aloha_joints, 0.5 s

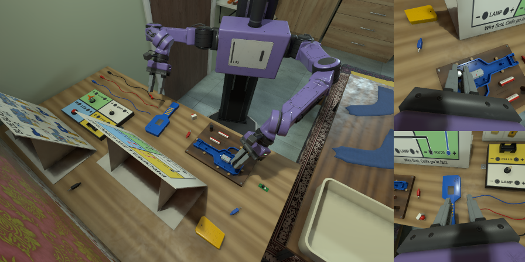R joints 110 104 89 136 47 93 14, 441 -403 135, 61 -10 -79, -15 -99 0, 36. L joints 102 12 69 54 109 55 -36, 707 -11 71, 36 -49 -79, -81 -58 0, 13. Torso joints 580. Base. Camera 1094 -91 707, -62 -11 -78, -19 98 1
[1.785, 0.205, 1.212, 0.935, 1.901, 0.965, -0.634, 0.14, 1.929, 1.814, 1.547, 2.374, 0.824, 1.620, 0.240, 0.38, 0.580, 0.000, 0.000, 0.000]

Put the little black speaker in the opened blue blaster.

[1.763, 0.199, 1.214, 0.936, 1.896, 0.932, -0.624, 0.11, 1.929, 1.815, 1.547, 2.374, 0.825, 1.618, 0.239, 0.38, 0.580, 0.000, 0.000, 0.000]
